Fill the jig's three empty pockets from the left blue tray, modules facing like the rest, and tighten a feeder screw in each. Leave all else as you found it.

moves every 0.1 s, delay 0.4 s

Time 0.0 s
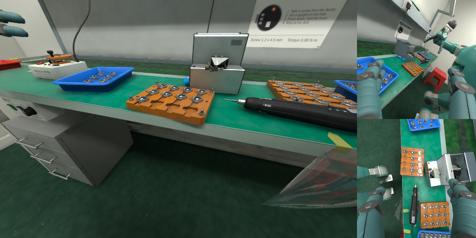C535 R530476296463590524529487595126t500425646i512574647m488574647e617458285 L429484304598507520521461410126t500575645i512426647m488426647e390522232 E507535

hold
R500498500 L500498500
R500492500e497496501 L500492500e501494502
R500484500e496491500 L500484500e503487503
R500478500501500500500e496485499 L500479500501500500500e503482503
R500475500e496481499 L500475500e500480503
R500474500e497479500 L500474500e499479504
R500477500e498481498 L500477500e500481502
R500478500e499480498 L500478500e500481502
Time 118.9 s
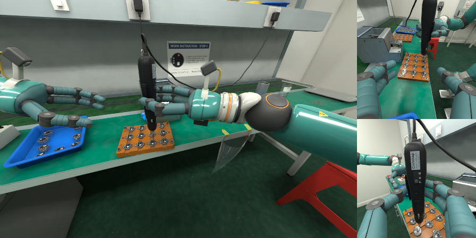C531 R485526315403498524524506597029t500476645i512522646m488522646e602534257 L449533313587542525528500404084t500551645i512451646m488450646e373497229 E482531

R506475533501514500500t500513496e470522486
R509483541500512500500i500490497m500488496e475514499
R510491543499508500500t500513496e490501517
R509498539i500491497m500489496e502492524
R507502530e507488522
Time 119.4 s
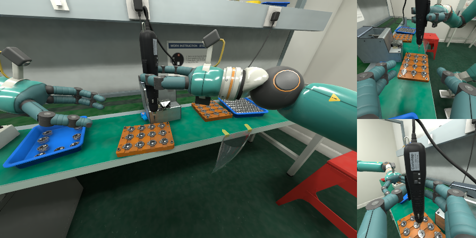C531 R487513325407498537537505593031t500474645i512522646m488522646e598536260 L449533313587542525528500404084t500551645i512451646m488450646e372496229 E482531

R504505517
R501507505
R500504500t500512497i500490498
hold
hold
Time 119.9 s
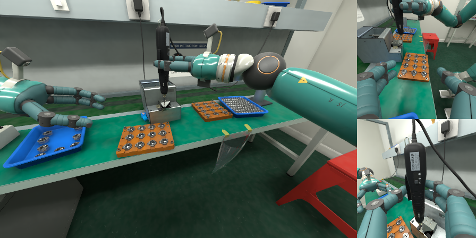C531 R491513343410498544543506590032t500474645i512523646m488523646e598532269 L449533313587542525528500404084t500551645i512451646m488450646e373497229 E482531

hold
hold
hold
hold
hold
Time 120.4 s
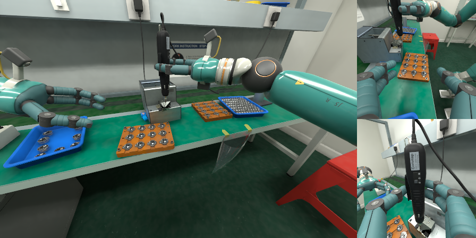C531 R491514343410498544544506590032t500473646i512523647m488523646e598532269 L449533313587542525528500404084t500551645i512451646m488450646e373497229 E482531

hold
R500500500
R498502501
R497504502
R498503502
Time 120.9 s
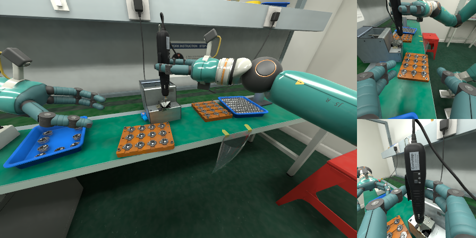C531 R491514343410498544544506590032t500473646i512523647m488523646e598532269 L449533313587542525528500404084t500551645i512451646m488450646e373497229 E482531

R499502500
hold
hold
R500500500
hold
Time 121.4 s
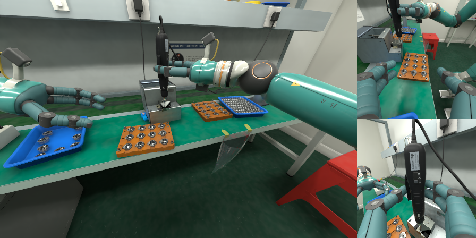C531 R490515344410498544544506590032t500473646i512523647m488523646e598533270 L449533313587542525528500404084t500551645i512451646m488450646e373497229 E482531

hold
R500495499
R501491497500499500500t500513496i500491497m500489497
R502490488500495501500
R502493478500490500500
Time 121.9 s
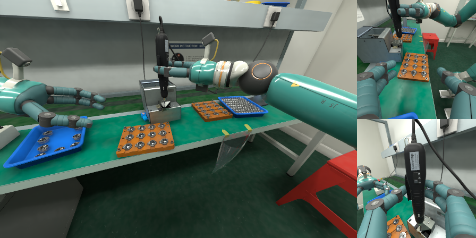C531 R490515344410498544544506590032t500473646i512523647m488523646e598533270 L449533313587542525528500404084t500551645i512451646m488450646e373497229 E482531

R502499470500487500500
R502505466501486500500
R503513465501491500500
R502518465500497501500
R501520470
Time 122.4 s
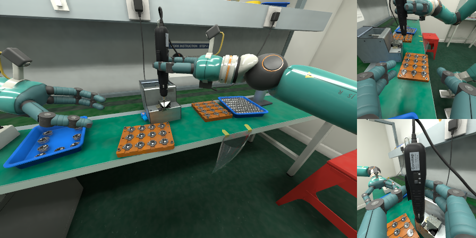C531 R491513335405498532531506595032t500474646i512523647m488523646e604528271 L449533313587542525528500404084t500551645i512451646m488450646e373497229 E482531

R501518478
R501514488
R500509496
R500504500
hold
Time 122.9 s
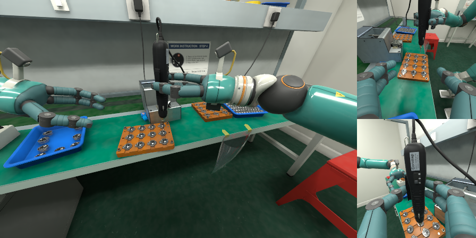C531 R492522318403498524524506597032t500474646i512523647m488523646e605533255 L449533313587542525528500404084t500551645i512451646m488450646e373497229 E482531

hold
hold
hold
hold
hold
